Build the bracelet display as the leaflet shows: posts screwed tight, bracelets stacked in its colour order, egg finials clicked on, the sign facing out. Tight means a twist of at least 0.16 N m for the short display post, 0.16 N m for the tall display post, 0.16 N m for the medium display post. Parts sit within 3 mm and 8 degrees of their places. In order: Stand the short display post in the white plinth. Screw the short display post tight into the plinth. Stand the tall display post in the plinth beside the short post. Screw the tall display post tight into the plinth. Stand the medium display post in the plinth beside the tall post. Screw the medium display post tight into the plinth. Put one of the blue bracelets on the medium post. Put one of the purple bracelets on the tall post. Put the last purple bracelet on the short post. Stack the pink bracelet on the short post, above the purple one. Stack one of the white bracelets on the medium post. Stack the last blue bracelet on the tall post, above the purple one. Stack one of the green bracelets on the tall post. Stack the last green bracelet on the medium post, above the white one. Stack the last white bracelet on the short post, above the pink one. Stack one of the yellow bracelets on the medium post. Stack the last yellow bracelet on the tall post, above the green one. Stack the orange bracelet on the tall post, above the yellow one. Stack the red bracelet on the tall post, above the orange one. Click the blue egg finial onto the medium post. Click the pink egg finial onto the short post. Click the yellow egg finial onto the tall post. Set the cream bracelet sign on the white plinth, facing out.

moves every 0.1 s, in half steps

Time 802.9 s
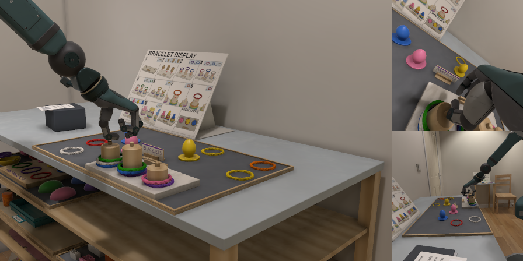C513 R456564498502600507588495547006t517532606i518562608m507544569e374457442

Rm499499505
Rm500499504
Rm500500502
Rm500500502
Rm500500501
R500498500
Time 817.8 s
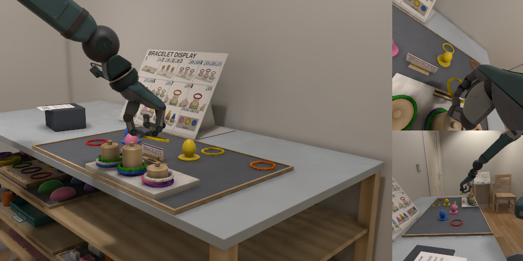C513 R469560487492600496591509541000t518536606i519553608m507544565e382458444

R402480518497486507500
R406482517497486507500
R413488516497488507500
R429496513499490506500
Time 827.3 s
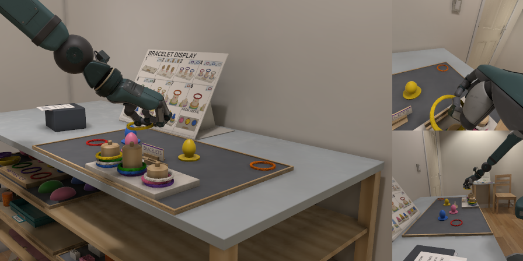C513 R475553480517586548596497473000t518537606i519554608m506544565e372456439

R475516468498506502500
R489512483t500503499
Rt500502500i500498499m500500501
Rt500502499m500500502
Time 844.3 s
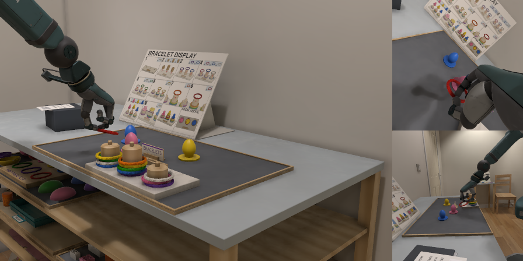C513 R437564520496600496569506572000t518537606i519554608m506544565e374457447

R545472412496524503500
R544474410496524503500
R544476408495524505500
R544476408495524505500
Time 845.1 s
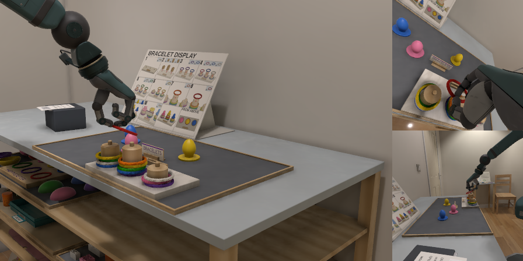C513 R454554484487599495590514542000t518537606i519554608m506544565e367456438

R529500439498516502500
R520506458498510500500
R512506476
hold
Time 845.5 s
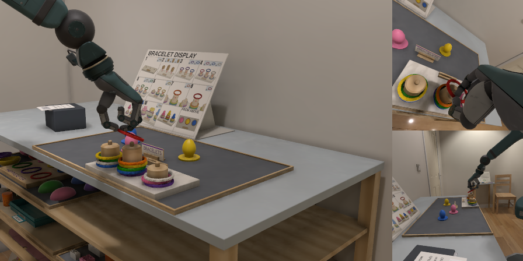C513 R458555476486599495593515534000t518537606i519554608m506544565e367456438

hold
hold
hold
hold
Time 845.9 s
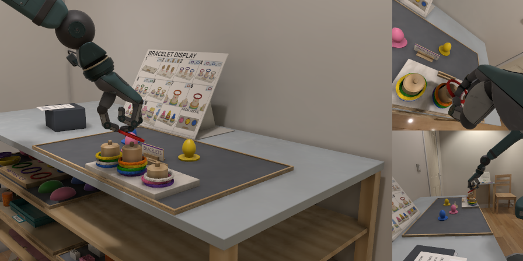C513 R459555475486599495593515534000t518537606i519554608m506544565e368456438

R500508500505506493500
R498514502512510484500
R496516503515512479500
R494518503515510481500
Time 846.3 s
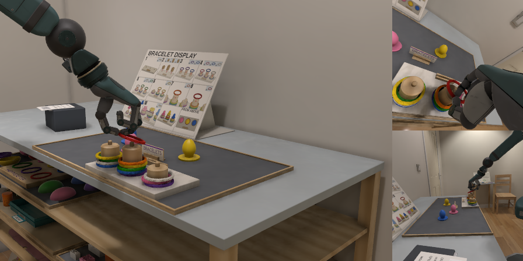C513 R459557476496600503596503529000t518537606i519554608m506544565e365456437

R496520501508506489500
R500518500503502495500
R500514500
R500510500t501502499i501497498
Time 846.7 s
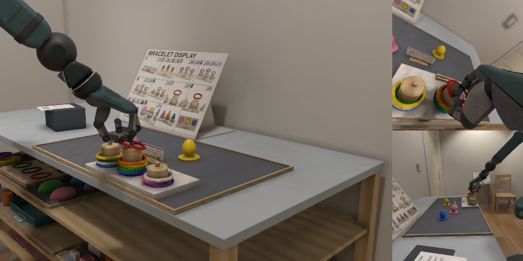C513 R458561476501600507596497527000t518537606i519554608m506544565e365456437

Rt500501500i500499500
Rt500499500i500501500
Rt500496500i500503500
Rt500494500i500506499
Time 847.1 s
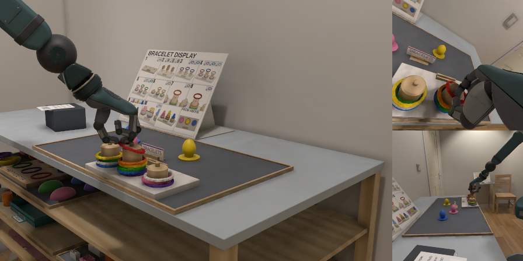C513 R458562476501600507596497527000t518536606i519555608m506544565e366456437

Rt500496500i499507499m500499504
Rm500500506
Rm500500506
Rm500500505
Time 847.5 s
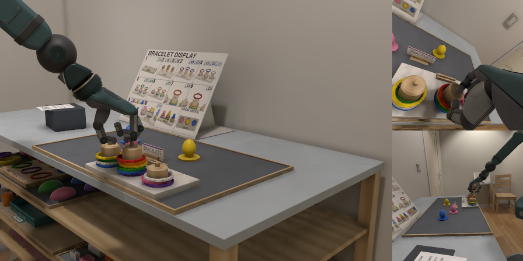C513 R458562476501600507596497527005t518532606i518562607m506544570e366456437

Rm500500504
hold
hold
R500486500
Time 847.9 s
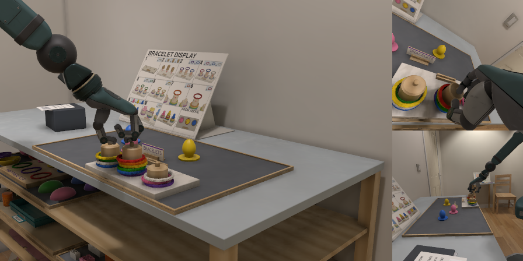C513 R458562476501600507596497527005t518532606i518562607m506543574e366456437

R500474500
R500470500496494501500
R500472502490488502500
R500478502490488502500
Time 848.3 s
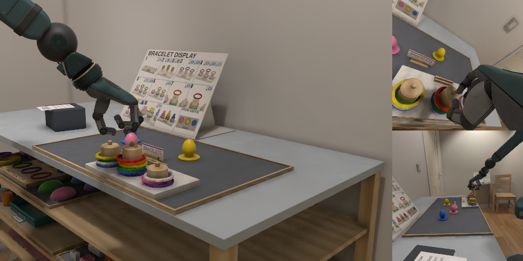C513 R458556476500600503595499531006t518532606i518562607m506543574e363456436

R500484502494490501500
R500492500496494501500
hold
hold
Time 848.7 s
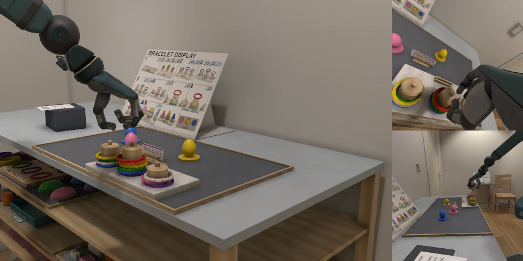C513 R458554476500600500594500535006t518532606i518562607m506543574e362456436

hold
Rt500499502i499501503m500500501
Rt500493508i499510511m499501510
Rt500479517i500525518m498514535
Rt500464516i504536513m498537547
Rt499467509i503530505m499557538
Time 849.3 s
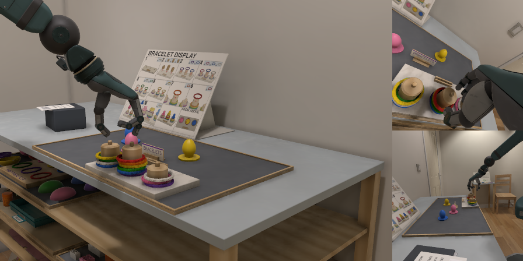C513 R458554476500600500594500535045t518512623i518588626m505555609e362456436

Rt498477501i505514500m502544517
Rt498489498i504507499m502527502
Rm502512499
hold
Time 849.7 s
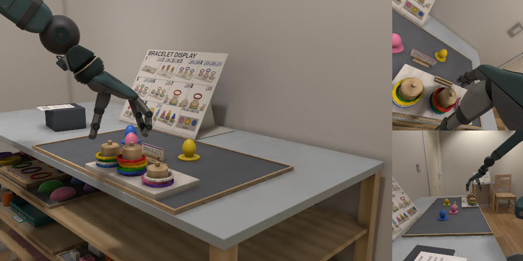C513 R458554476500600500594500535096t516488623i523604625m506603625e362456436

hold
R491496518500494500500t500509501i500489500m500488500
R481498535502488498500m500488500
R472514553502484498500t500508501i500496500m500495500
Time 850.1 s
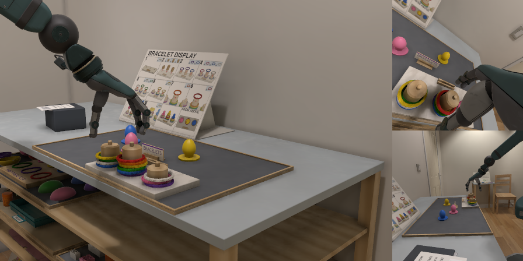C513 R457553480501600500592499539085t516495624i524594626m506596625e361456435

R467532562502482500500t499505500i500499500m500497500
R469540562502482500500t500507501i500497500m500496500
R472542553502484498500t500502500i500497500m500497500
R480538538502488500500t500510501i500496501m500495500
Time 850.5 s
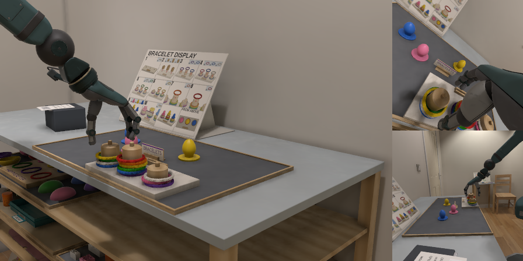C513 R451561491502600501586498551076t515502625i524592626m506592625e366456437

R487530522t500499500i500501500m500501500
R494516511
R497504505500498500500t500495499
hold
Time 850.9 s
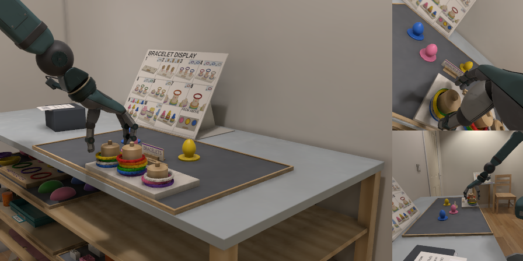C513 R449565494501600501585498553077t515501625i524593626m506593625e369456439

hold
R500516502t500501500m500499500
R500532502t500505501i500498500m500497500
R500540502t500501500i500501500m500499500
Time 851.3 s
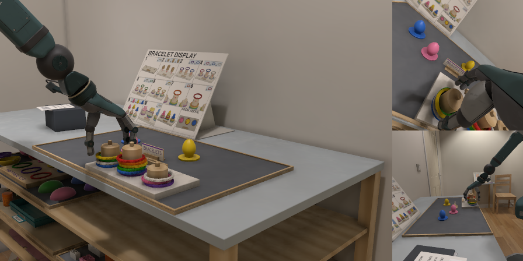C513 R449568494501600501585498553076t515502625i524593626m506592625e371456441

R498536500t500505500i500498500m500498500
R500526500t500499500i500499500m500501500
R500516500i500499500
Rm500501500
